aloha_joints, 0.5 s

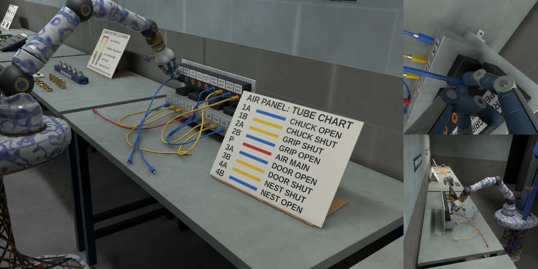R joints -5 41 5 72 -13 38 16, 743 77 196, 51 -1 -86, 86 0 51, 19, tips 0 28 101, 8 -9 140, -9 -9 140. Torso joints 564. Base. Camera -236 -1452 609, 56 75 -36, 81 -59 2
[-0.090, 0.720, 0.085, 1.249, -0.220, 0.656, 0.282, 0.14, 0.000, 0.028, 0.101, 0.008, -0.009, 0.140, -0.009, -0.009, 0.140, 0.564, 0.000, 0.000, 0.000]

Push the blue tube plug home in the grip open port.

[-0.095, 0.683, 0.077, 1.330, -0.224, 0.606, 0.295, 0.13, 0.000, 0.028, 0.101, -0.012, -0.002, 0.131, 0.011, -0.001, 0.131, 0.563, 0.000, 0.000, 0.000]
